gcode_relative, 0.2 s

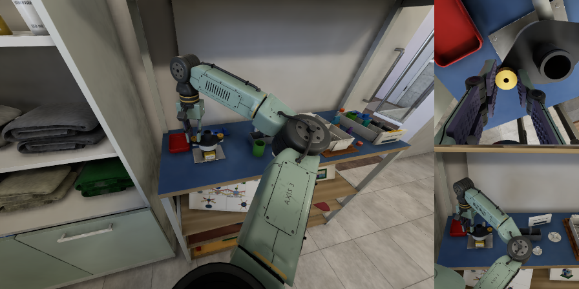R 719 106 105, 0 0 -100, -21 -98 0, 23. Camera 242 2 451, 78 2 -63, 3 -100 0

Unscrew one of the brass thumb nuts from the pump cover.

G91 G1 X0.0 Y0.1 Z0.0 A-0.1 B0.0 C25.1 S18.1
